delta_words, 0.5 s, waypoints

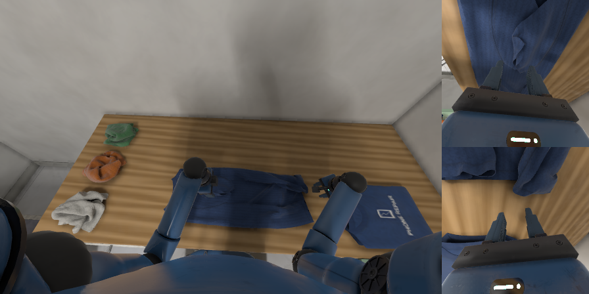R 459 788 319, 1 96 27, -33 -25 91, 42. L -41 733 303, 20 98 9, 4 -10 99, 51. Base. Head 3 54. Camera 1651, 0 81 58, 100 0 0

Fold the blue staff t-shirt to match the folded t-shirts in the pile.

R right 8 up 28 near 28 tipnear 4 ccw 20 tipright 8 open 8 L right 0 tipaway 0 B500500500 E500500
